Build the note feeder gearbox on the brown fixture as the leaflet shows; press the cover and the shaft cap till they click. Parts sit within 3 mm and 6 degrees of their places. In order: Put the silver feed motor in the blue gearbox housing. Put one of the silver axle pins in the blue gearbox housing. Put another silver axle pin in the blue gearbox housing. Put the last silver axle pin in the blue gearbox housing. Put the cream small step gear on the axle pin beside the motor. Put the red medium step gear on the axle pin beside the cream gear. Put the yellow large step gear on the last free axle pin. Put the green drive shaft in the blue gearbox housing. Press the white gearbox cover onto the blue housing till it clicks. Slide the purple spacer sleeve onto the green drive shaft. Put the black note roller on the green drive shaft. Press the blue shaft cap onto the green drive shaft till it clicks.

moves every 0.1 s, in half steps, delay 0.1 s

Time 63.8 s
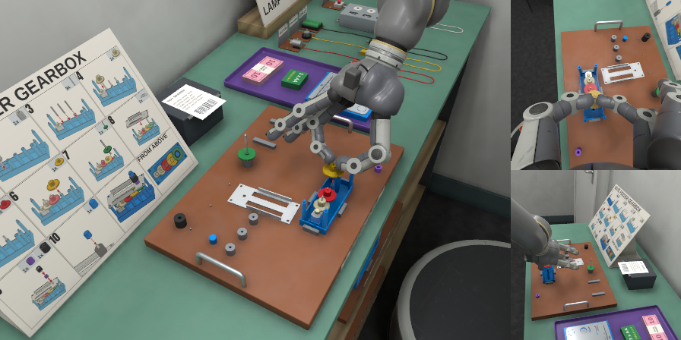C544 R529630387457579455425497566003t500484658i530610668m500511660r470609668e625504431

R501504498500500500500
hold
hold
R499504502
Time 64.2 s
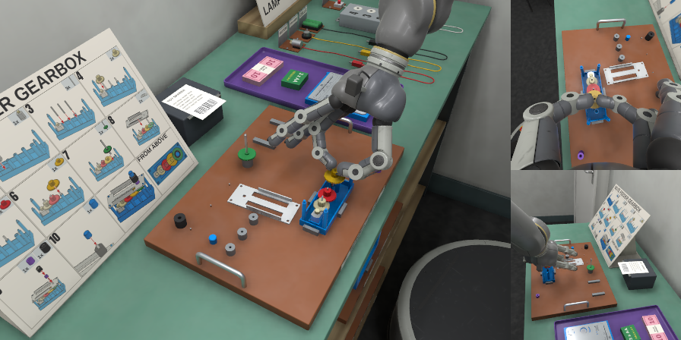C544 R529630387457579455425497566003t500484658i530610668m500511660r470609668e625504432

R499510502
R498510501
R500508500
R500506500
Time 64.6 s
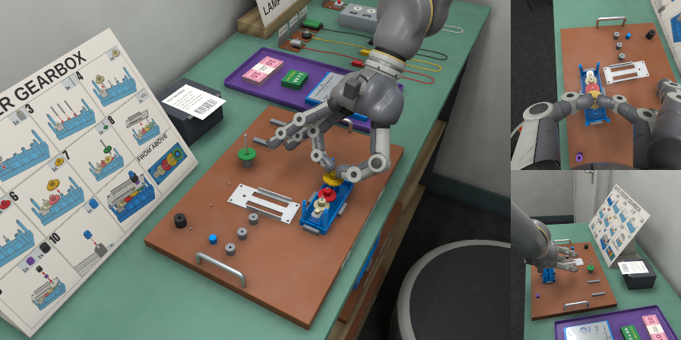C544 R529632387458579455425497566003t500484658i530610668m500511660r470609668e623505434

R500508500
R500512500
R502512499
R501510502
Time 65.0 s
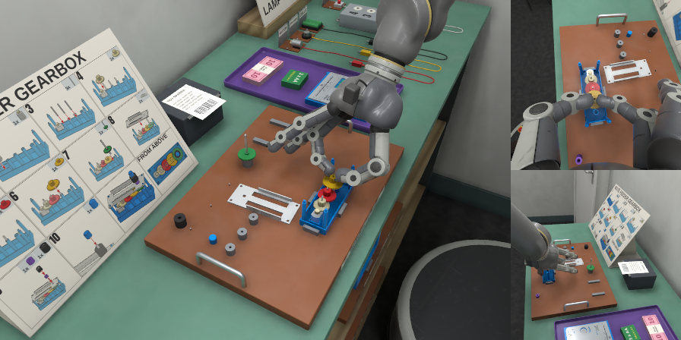C544 R529634387458579455425498566003t500484658i530610668m500511660r470609668e622507436

R501508502
hold
hold
hold
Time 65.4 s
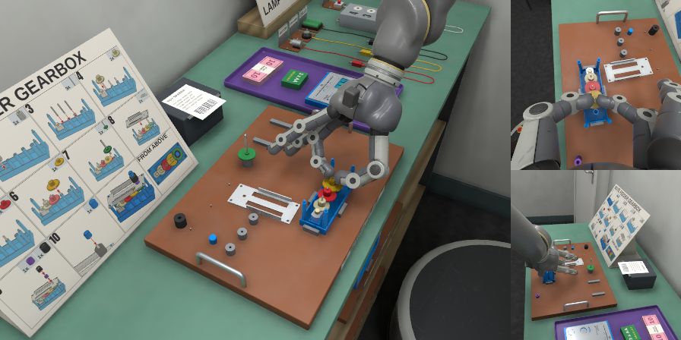C544 R529635387457579455425497566003t500484658i530610668m500511660r470609668e621507438

hold
Rt500501499m500499499
Rt500499500m500499500
Rt500498500m500502500
Rt500497500m500503500
Rt500496500i500503498m500507500r500504498
Rt500498500i500509494r500509494
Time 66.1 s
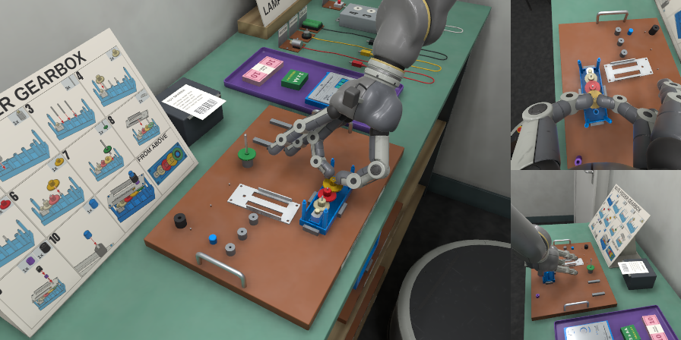C544 R529635387457579455425497566007t500483658i530610668m500512660r470609668e621507438

Ri500511492r500511492
Ri500511492r500510492
R500490500500502500500i500507494r500507494
R498474501i500504496
